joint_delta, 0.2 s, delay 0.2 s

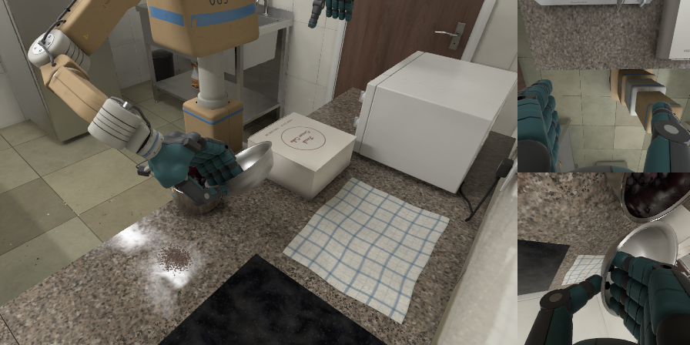R joints 2 57 82 -79 67 48, 497 -442 171, 42 59 -69, -53 78 35, 9, tips 0 -12 178, 43 22 183, 14 22 183, -14 22 183, -43 22 183. L joints 14 98 142 -74 91 -34, 281 336 385, 0 0 -100, 0 -100 0, 156, tips 0 97 180, 43 -93 183, 14 -93 183, -14 -93 183, -43 -93 183. Torso joints 693. Camera 936 -856 671, -49 62 -61, 77 64 3

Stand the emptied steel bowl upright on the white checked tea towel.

R574445464365592692491t500523488i500490496m500490497r500490497l500490496 L499502500501498500500
